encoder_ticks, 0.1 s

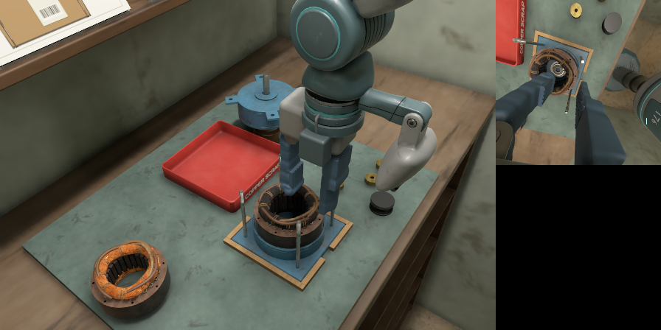R joints 28 25 117 0 37 -96, 447 -218 126, 1 -1 -100, -93 37 -1, 40. Torso joints 248. Camera 412 180 545, 25 -70 -66, -96 -28 -6
2363,2328,3383,2047,2474,956,40,248

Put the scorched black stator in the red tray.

2364,2337,3386,2049,2466,953,40,248
